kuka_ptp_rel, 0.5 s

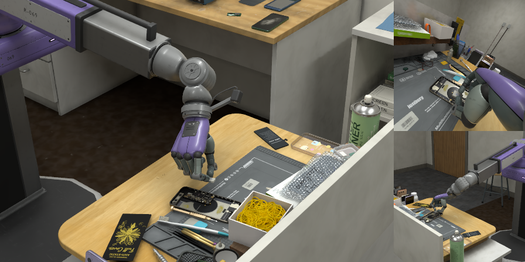R joints -6 81 175 135 62 -80, 803 -35 42, 32 -1 -95, 28 -96 10, 0, tips 18 36 104, 19 58 104, 7 32 73, -8 29 66, -17 31 59. Torso joints 579. Camera 1519 -890 872, -55 64 -53, 77 64 -3

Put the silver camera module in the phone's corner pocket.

PTP_REL {A1 1.27, A2 -0.84, A3 -10.5, A4 4.97, A5 4.69, A6 -2.54}
